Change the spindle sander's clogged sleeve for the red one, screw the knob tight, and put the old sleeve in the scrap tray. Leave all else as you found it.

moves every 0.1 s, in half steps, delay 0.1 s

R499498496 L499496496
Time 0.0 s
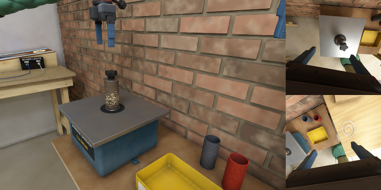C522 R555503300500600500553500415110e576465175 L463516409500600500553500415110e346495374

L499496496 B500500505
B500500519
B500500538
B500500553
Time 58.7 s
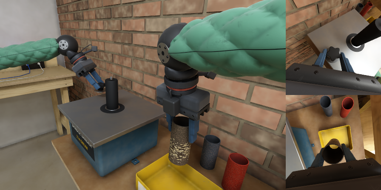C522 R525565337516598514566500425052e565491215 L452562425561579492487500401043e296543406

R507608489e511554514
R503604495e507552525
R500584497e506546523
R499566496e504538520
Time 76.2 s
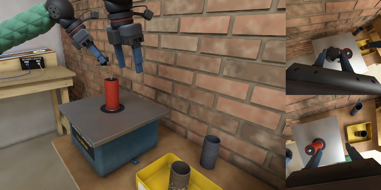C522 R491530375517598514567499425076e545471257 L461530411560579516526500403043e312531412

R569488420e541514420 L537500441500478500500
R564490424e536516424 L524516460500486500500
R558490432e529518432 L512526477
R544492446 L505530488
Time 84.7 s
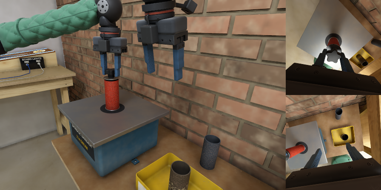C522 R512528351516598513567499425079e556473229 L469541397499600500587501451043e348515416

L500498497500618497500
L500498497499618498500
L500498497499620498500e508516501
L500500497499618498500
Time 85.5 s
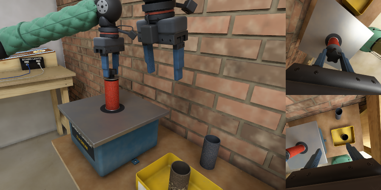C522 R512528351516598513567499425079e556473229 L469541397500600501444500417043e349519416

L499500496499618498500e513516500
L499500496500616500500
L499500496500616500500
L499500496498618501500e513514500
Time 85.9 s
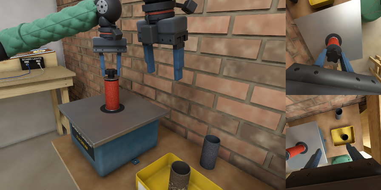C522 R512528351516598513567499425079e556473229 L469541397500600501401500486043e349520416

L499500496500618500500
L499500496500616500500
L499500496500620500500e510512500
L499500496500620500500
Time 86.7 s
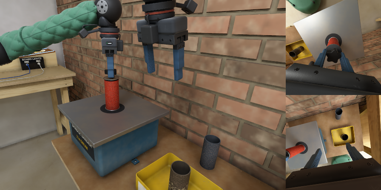C522 R512528351516598513567499425079e556473229 L469541397500600500490500599043e350524416

hold
L500498497500500500500
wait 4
L500498497500500500500
hold
hold
hold
L500498497500500500511
hold
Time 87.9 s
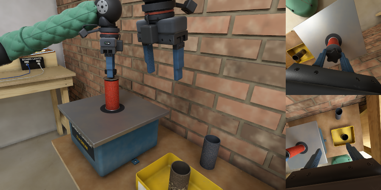C522 R512528351516598513567499425079e556473229 L469541397500600500495500600043e351524416

hold
hold
L497496497500486500500
L497496497500450500500
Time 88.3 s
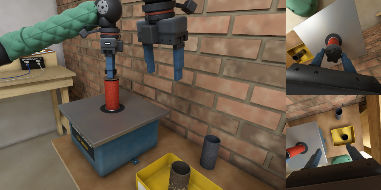C522 R512528351516598513567499425079e556473229 L469541397500600500495500600054e351524416

L497498497500414500500
L500498497500394500500e507496499
L500498497500388500500
L500496497500386500500
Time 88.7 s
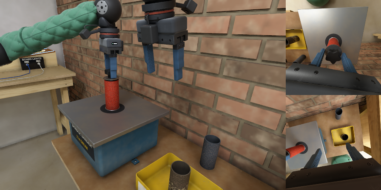C522 R512528351516598513567499425079e556474229 L469542397500600500446500584054e350524416

L500498497500382500500
L499498498498386501500e507494499
L499496498498386501500
L500496497500384500500
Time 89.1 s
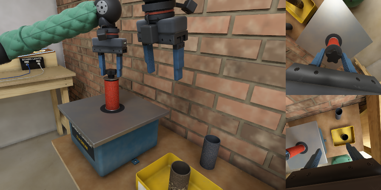C522 R512528351516598513567499425079e556474229 L469542397501600500402501520054e350522416

L501496494500384500500
L499496496500386500500e510498500
L499496498498386501500
L499496498498384501500e507492499
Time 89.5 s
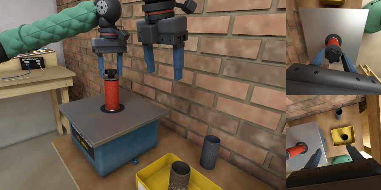C522 R512528351516598513567499425079e556474229 L469541397501600500419500442054e349521416

L500498497498386501500
L500494497501386502500
L500496497501384502500e510496500
L499498496500386500500
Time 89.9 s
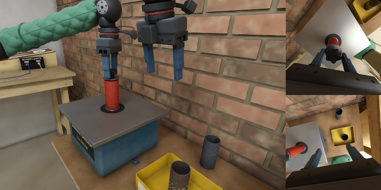C522 R512528351516598513567499425079e556474229 L469541397500600500488500401054e349519416

L499496498500384500500e507494499
L499496498500384500500
L500496497500384500500
L500498497500384500500e507496499
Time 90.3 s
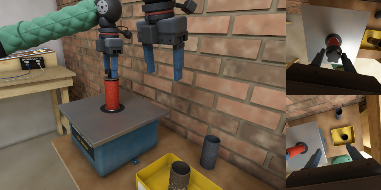C522 R512528351516598513567499425079e556473229 L469541397500600500564500423054e349517416

L500498497500382500500
L499496498500386500500e504490499
L499496496500384500500
L500494497500384500500
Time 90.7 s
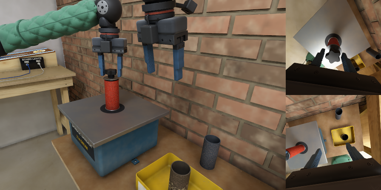C522 R512528351516598513567499425079e556473229 L469541397500600500600500493054e348515416

L499496496500384500500
L499498498500384500500e504492499
L499498498500412500500
L500496497500450500480
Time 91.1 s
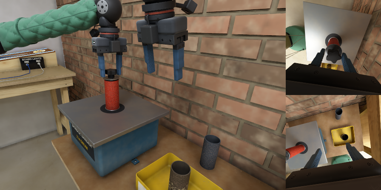C522 R512528351516598513567499425079e556474229 L469541397500600500573500569054e347513416

L500496497500478500500
L500496497
hold
L499496496500502500500
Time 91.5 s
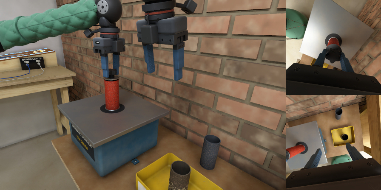C522 R512528351516598513567499425079e556474229 L469541397500600500554500584043e347512416

L499496496500534500500
L499496496502578499500
L499496496502608499500e511514501
L500496497502618499500
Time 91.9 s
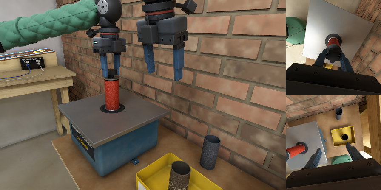C522 R512528351516598513567499425079e556474229 L469541397500600500573500569043e348513416

L500496497499618498500
L500496497499618498500e511516501
L500496497500616497500
L500496497499616498500
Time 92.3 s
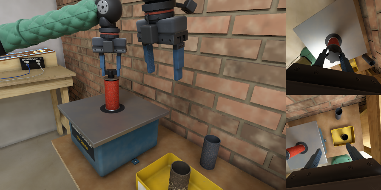C522 R512528351516598513567499425079e556473229 L469541397500600500600500492043e348515416

L500496497499618498500e508516501
L500496497499616498500
L500496497499618498500
L500496497499616498500e508514501
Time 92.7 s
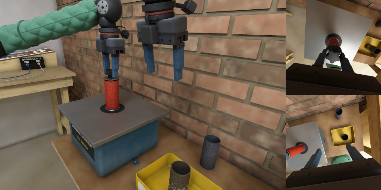C522 R512528351516598513567499425079e556474229 L469541397499600500561501421043e349517416

L500496497499618498500
L500496497499616498500
L500496497499618498500
L500496497499618498500e513514500
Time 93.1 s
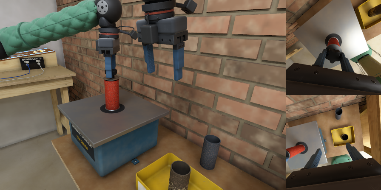C522 R512528351516598513567499425079e556474229 L469541397500600501484501401043e349519416

L500496497499618498500
L499496496499616498500e510508500
L499496496500618500500
L499496496500618500500
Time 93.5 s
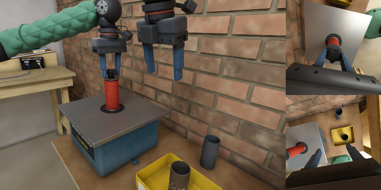C522 R512528351516598513567499425079e556474229 L469541397500600500416500445043e349521416

L499496496500618500500
L499496496500616500500e513512500
L499496496500618500500
L499496496500618500500e510506500
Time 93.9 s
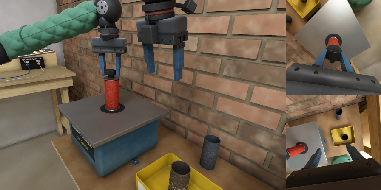C522 R512528351516598513567499425079e556474229 L469541397500600500403500525043e350523416

L499496496500616500500
L499496496500616500500
L499496496500618500500
L499496496500596500500e510508500
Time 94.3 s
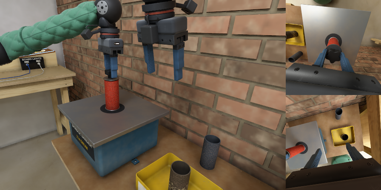C522 R512528351516598513567499425079e556474229 L469541397500600500454500589043e350524416

L499496496500552500500
hold
L497496497500502500500
hold
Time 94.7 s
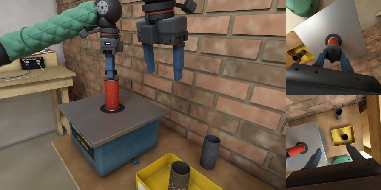C522 R512528351516598513567499425079e556474229 L469541397500600500496500600043e351524416

hold
L500496497
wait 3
L499496498500500500511
hold
hold
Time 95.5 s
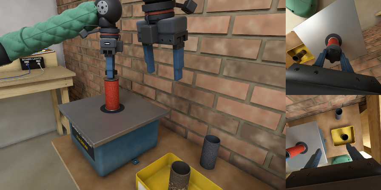C522 R512528351516598513567499425079e556474229 L469541397500600500496500600043e351524416

hold
L499498496500486500500
L499498496500448500500
L500496497500412500500
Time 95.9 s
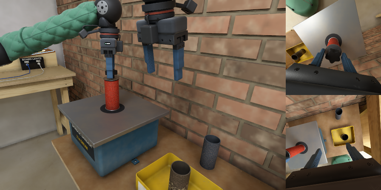C522 R512528351516598513567499425079e556474229 L469542397500600500489500599054e351524416

L500496497500390500500e507496499
L500496497500384500500
L497496497500384500500
L499498496500386500500
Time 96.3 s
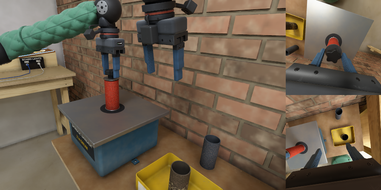C522 R512528351516598513567499425079e556474229 L469541397500600500423501564054e350523416

L500498497500386500500e507494499
L500498497498386501500
L499496498498386501500
L500496497500386500500
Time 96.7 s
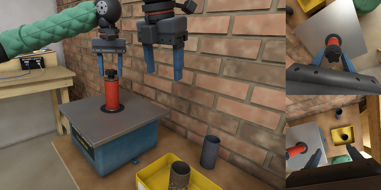C522 R512528351516598513567499425079e556474229 L469542397500600500401500488054e349522416

L500496497501386502500e510494500
L500496497500384500500
L500496497500384500500
L497498497498386501500e507496499
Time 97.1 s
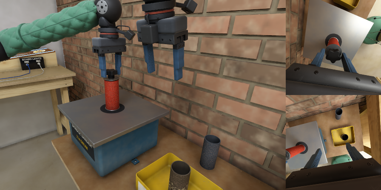C522 R512528351516598513567499425079e556473229 L469541397501600500440501420054e349520416

L500496497498386501500
L500496497500384500500
L500498497500384500500e507494499
L499496498500386500500
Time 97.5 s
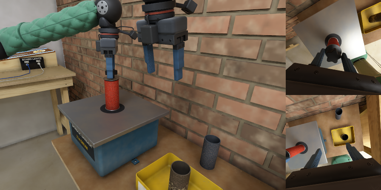C522 R512528351516598513567499425079e556474229 L469542397500600500516500401054e349519416

L499496498500384500500
L499498496500386500500
L500496497500388500500e507494499
L500496497500384500500
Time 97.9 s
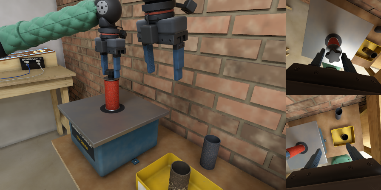C522 R512528351516598513567499425079e556474229 L469542397500600500583500445054e348517416

L499496498500388500500
L497498497500388500500e507496499
L500496497500414500500
L500496497500444500480
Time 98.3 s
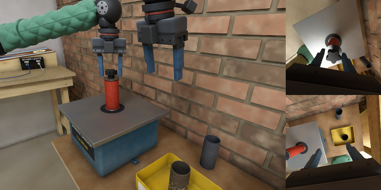C522 R512528351516598513567499425079e556474229 L469542397500600500598500520054e348515416

L500498497500472500500
hold
hold
L499496496500506500500
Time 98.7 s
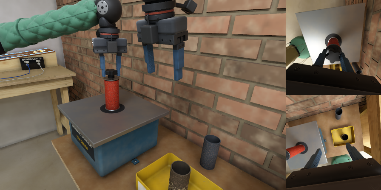C522 R512528351516598513567499425079e556474229 L469541397500600500593500537043e348514416

L499496496500542500500
L499496496500586500500e511514501
L499496496500614500500
L499496496500620500500e511516501
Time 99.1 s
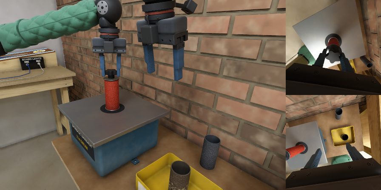C522 R512528351516598513567499425079e556474229 L469542397500600500600500499043e348515416

L499496496500620500500
L499496496500618500500e508512501
L499496496499620498500
L499496496500620500500
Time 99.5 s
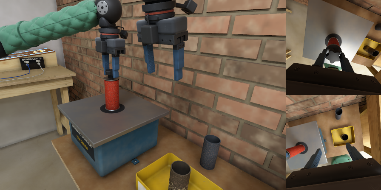C522 R512528351516598513567499425079e556473229 L469542397500600500566500425043e348517416

L499496496500620500500e508516501
L499496496499620498500
L499496496500620500500
L499496496500622500500e508514501
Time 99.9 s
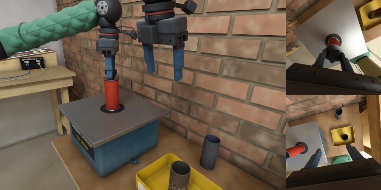C522 R512528351516598513567499425079e556474229 L469542397500600500499500400043e349519416

L499496496499620498500
L499496496500620500500
L497496497500618500500e513512500
L499496496499618498500
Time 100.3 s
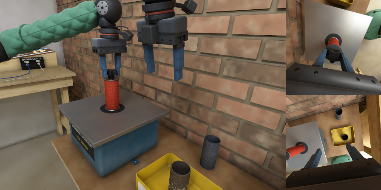C522 R512528351516598513567499425079e556474229 L469542397500600500418500443043e350521416

L499496496500618500500
L499496496500614500500e513512500
L499496496499614498500
L497496497500616500500
